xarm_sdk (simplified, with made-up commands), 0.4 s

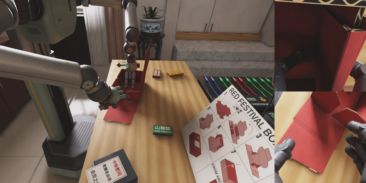R 436 -237 98, 3 68 -73, 73 48 48, 85, tips 0 -52 145, 23 51 147, 0 50 147, -23 51 147. L 465 118 11, 7 10 -99, 4 99 10, 5, tips 0 13 127, 23 -103 129, 0 -9 128, -23 -100 131. Base. Camera 619 -817 586, -10 81 -58, 99 15 3
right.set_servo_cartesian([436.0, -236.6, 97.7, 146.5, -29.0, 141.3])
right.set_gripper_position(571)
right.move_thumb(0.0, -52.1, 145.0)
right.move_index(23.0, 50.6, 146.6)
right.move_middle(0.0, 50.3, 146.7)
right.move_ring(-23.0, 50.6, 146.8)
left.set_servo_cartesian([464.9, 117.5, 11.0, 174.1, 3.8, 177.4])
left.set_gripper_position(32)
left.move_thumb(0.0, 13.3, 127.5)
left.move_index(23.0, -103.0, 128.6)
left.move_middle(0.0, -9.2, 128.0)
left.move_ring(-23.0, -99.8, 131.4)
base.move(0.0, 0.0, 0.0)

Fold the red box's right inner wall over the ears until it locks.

right.set_servo_cartesian([434.7, -244.6, 100.1, 147.0, -24.3, 144.7])
right.set_gripper_position(574)
right.move_thumb(0.0, -52.5, 145.0)
right.move_index(23.0, 51.0, 146.6)
right.move_middle(0.0, 50.1, 146.6)
right.move_ring(-23.0, 50.9, 146.8)
left.set_servo_cartesian([464.4, 119.2, -0.2, 171.3, 3.7, 177.5])
left.set_gripper_position(0)
left.move_thumb(0.0, 1.5, 122.0)
left.move_index(23.0, -97.5, 133.3)
left.move_middle(0.0, 7.5, 118.8)
left.move_ring(-23.0, -92.5, 137.1)
